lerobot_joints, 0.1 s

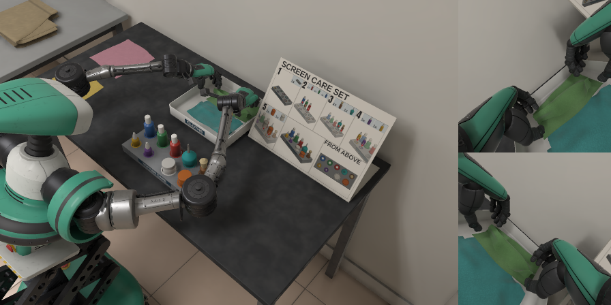R joints 116 49 -82 78 74 -50 23, 777 -234 57, 25 11 -96, 94 19 27, 33, tips 15 23 124, 21 71 125, 4 71 125, -13 72 122, -28 73 109. L joints 121 4 -91 52 66 -50 44, 794 -81 54, 24 -15 -96, -93 25 -27, 33, tips 15 -23 124, 21 -71 126, 4 -71 125, -13 -72 122, -28 -74 109. Torso joints 61. Base. Camera -159 -912 1124, 52 41 -75, 62 -78 1
{"right_j1.pos": 116.3, "right_j2.pos": 49.1, "right_j3.pos": -81.9, "right_j4.pos": 78.4, "right_j5.pos": 74.2, "right_j6.pos": -49.5, "right_j7.pos": 23.1, "right_grip.pos": 35, "right_thumb_x.pos": 14.7, "right_thumb_y.pos": 22.7, "right_thumb_z.pos": 124.4, "right_index_x.pos": 21.3, "right_index_y.pos": 70.9, "right_index_z.pos": 125.4, "right_middle_x.pos": 3.8, "right_middle_y.pos": 71.0, "right_middle_z.pos": 125.3, "right_ring_x.pos": -12.7, "right_ring_y.pos": 71.6, "right_ring_z.pos": 121.8, "right_little_x.pos": -28.0, "right_little_y.pos": 73.2, "right_little_z.pos": 109.1, "left_j1.pos": 121.3, "left_j2.pos": 4.0, "left_j3.pos": -90.6, "left_j4.pos": 52.0, "left_j5.pos": 65.9, "left_j6.pos": -49.6, "left_j7.pos": 44.3, "left_grip.pos": 35, "left_thumb_x.pos": 14.7, "left_thumb_y.pos": -23.0, "left_thumb_z.pos": 124.4, "left_index_x.pos": 20.7, "left_index_y.pos": -71.2, "left_index_z.pos": 125.5, "left_middle_x.pos": 3.8, "left_middle_y.pos": -71.3, "left_middle_z.pos": 125.2, "left_ring_x.pos": -12.8, "left_ring_y.pos": -71.6, "left_ring_z.pos": 121.7, "left_little_x.pos": -27.6, "left_little_y.pos": -73.6, "left_little_z.pos": 109.4, "t1.pos": 61.4, "forward.pos": 0.0, "left.pos": 0.0, "turn_left.pos": 0.0}

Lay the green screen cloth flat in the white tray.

{"right_j1.pos": 117.3, "right_j2.pos": 49.4, "right_j3.pos": -81.3, "right_j4.pos": 79.5, "right_j5.pos": 74.6, "right_j6.pos": -51.5, "right_j7.pos": 23.6, "right_grip.pos": 36, "right_thumb_x.pos": 14.8, "right_thumb_y.pos": 22.4, "right_thumb_z.pos": 124.4, "right_index_x.pos": 21.2, "right_index_y.pos": 71.5, "right_index_z.pos": 125.4, "right_middle_x.pos": 3.8, "right_middle_y.pos": 71.5, "right_middle_z.pos": 125.3, "right_ring_x.pos": -12.6, "right_ring_y.pos": 72.1, "right_ring_z.pos": 121.8, "right_little_x.pos": -27.5, "right_little_y.pos": 74.3, "right_little_z.pos": 109.1, "left_j1.pos": 122.3, "left_j2.pos": 5.2, "left_j3.pos": -89.8, "left_j4.pos": 53.9, "left_j5.pos": 66.5, "left_j6.pos": -51.2, "left_j7.pos": 44.1, "left_grip.pos": 37, "left_thumb_x.pos": 14.8, "left_thumb_y.pos": -22.7, "left_thumb_z.pos": 124.4, "left_index_x.pos": 20.7, "left_index_y.pos": -71.3, "left_index_z.pos": 125.5, "left_middle_x.pos": 3.9, "left_middle_y.pos": -71.4, "left_middle_z.pos": 125.2, "left_ring_x.pos": -12.8, "left_ring_y.pos": -72.1, "left_ring_z.pos": 121.7, "left_little_x.pos": -27.6, "left_little_y.pos": -74.4, "left_little_z.pos": 109.4, "t1.pos": 61.3, "forward.pos": 0.0, "left.pos": -0.1, "turn_left.pos": 0.0}
